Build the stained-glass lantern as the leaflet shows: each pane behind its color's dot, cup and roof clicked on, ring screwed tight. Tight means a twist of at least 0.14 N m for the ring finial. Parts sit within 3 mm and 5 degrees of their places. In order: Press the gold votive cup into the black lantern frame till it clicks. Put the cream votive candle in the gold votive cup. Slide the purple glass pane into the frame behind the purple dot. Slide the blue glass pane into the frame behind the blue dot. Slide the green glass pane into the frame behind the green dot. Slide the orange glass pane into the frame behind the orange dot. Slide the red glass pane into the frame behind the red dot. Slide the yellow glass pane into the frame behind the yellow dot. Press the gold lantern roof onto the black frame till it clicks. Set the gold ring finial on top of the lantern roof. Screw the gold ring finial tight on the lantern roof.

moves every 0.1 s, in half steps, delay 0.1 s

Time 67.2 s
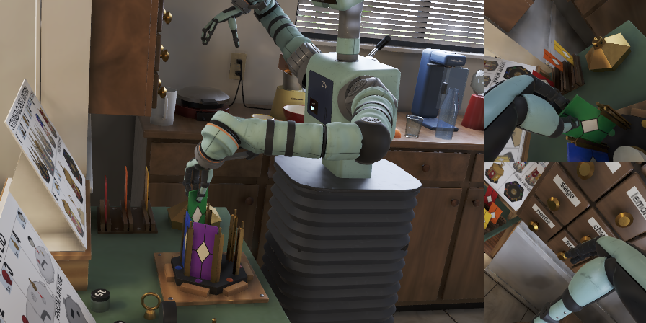C517 R497550707500600500402500478080t513490603i518589604m503590605e535525784 L493619557502600503559501419000t513466604i518454604m504455604e576572537

L501532503
L502522501
L502508501
hold
hold
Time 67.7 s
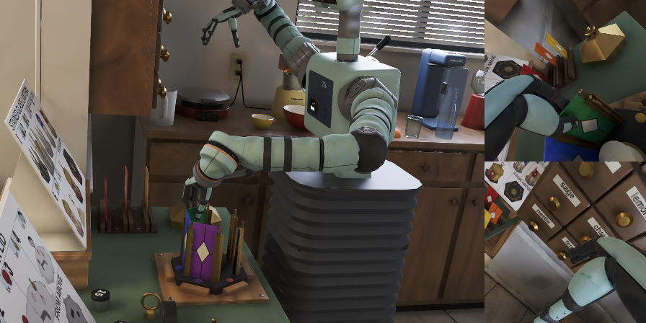C517 R497550707500600500402500478080t513490603i518589604m503590605e535525784 L493628557502600503559501419000t513466604i518454604m504455604e576576538

Lt499499500i500502500m500501500
Lt501500500i500501500m500501500
Lt500501500i500499500m500499500
L501498503t500501500i500498500m500498500
Lt500502500i500497500m500497500
L502494501t500503500i500497500m500497500
L502480501t499507500i500494500m500494500
L501464503t499507500m500494500
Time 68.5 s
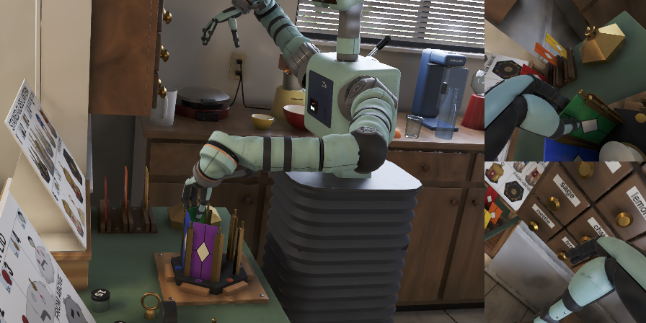C517 R497550707500600500402500478080t513490603i518589604m503590605e535525784 L493627557502600503559501419006t514469604i518450605m504452604e576575538

L498452506500496500500m500495501
L494446513500490500500m500497501e499470497
L481454532498482499500e489474501
L466468550498476499500e477484505
L454480567500470500500
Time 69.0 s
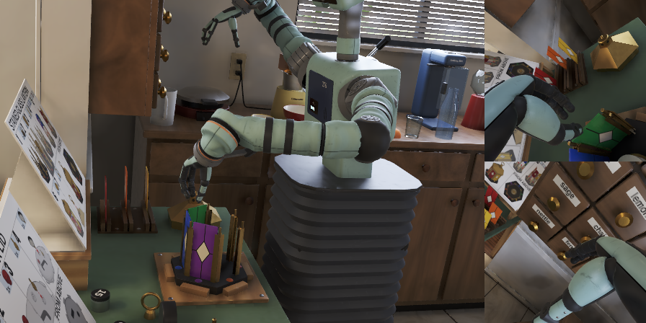C517 R498550707500600500402500478080t513490603i518589604m503590605e535525784 L490616562502600502567500426017t513475604i518446605m504446605e574569538

L447488577500466500500
L443494582497464501500
L443498582497464501500
L445502581499464502500
L445504581499464502500
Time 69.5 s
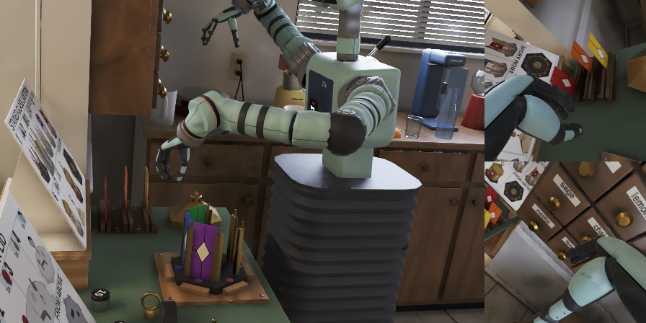C517 R497550708500600500402500478080t513490603i518589604m503590605e535525784 L474615582502600501587498451017t513476604i518446605m504446605e559569543

L445506581499464504500
L445508581497464503500
L445510581497464501500
L443512580499464502500
L443512580499464502500
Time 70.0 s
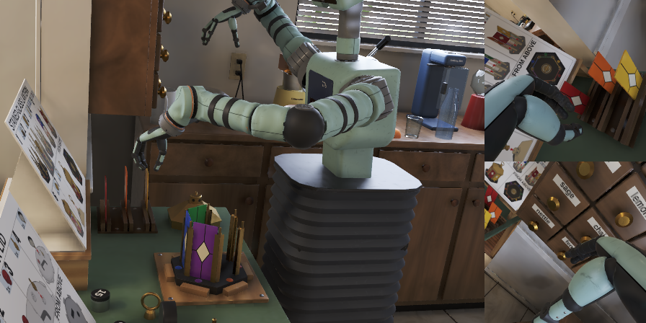C517 R497550708500600500402500478080t513490603i518589604m503590605e535525784 L460617602502600500598498479017t513476604i518446605m504446605e543571554

L447512577497464503500
L454512569497468503500
L462510557499474502500
L473508542499480502500
L485504526499486502500
